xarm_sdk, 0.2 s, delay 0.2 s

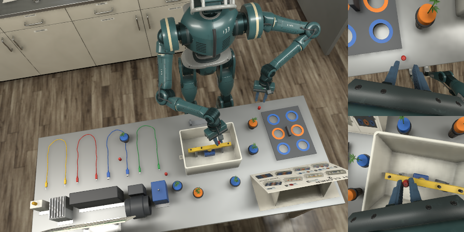R 550 -53 149, 31 13 -94, 38 -92 0, 16. L 312 252 78, 29 -11 -95, -35 -94 1, 33. Base. Camera 1085 -251 1617, -44 -1 -90, 15 98 -8
right.set_servo_cartesian([550.2, -53.4, 148.9, -179.9, -19.8, 22.4])
right.set_gripper_position(122)
left.set_servo_cartesian([312.1, 251.6, 78.2, 179.5, -17.9, -20.1])
left.set_gripper_position(257)
base.move(0.0, 0.0, 0.0)

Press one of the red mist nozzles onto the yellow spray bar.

right.set_servo_cartesian([552.7, -58.1, 130.1, -179.9, -19.8, 22.4])
right.set_gripper_position(1)
left.set_servo_cartesian([312.1, 251.7, 78.2, 179.5, -17.9, -20.1])
base.move(0.0, 0.1, 0.0)
